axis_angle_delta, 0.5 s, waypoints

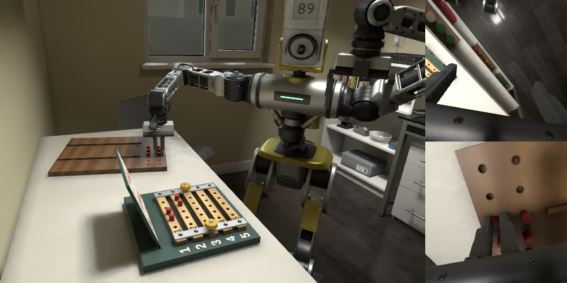R 240 -442 32, 0 0 -100, 60 -80 0, 11. L 317 191 321, 0 0 -100, 0 100 0, 110. Base. Camera 1116 202 486, -84 -41 -35, -45 89 4

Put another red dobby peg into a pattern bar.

right position: 0.5 0.5 4.5; rotation: -0.75 -0.65 -0.11 0.2; gripper: 0.0
base: 0.0 0.0 0.0
